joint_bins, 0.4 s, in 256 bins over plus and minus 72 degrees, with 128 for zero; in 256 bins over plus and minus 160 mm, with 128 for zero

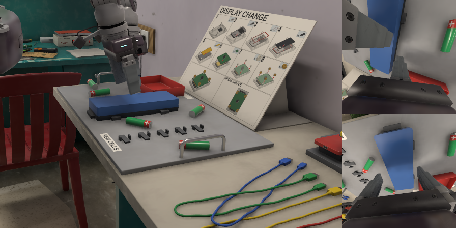R joints -37 18 54 84 -32 15 63, 399 25 88, 24 1 -97, -7 100 -1, 94. L joints 1 45 17 102 61 26 -55, 448 108 65, 4 -39 -92, -6 92 -39, 0. Torso joints 800. Base. Camera 115 -939 363, 37 87 -33, 92 -38 4

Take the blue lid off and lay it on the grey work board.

128 130 130 125 126 127 131 255 128 128 128 128 128 128 128 0 128 128 128 128
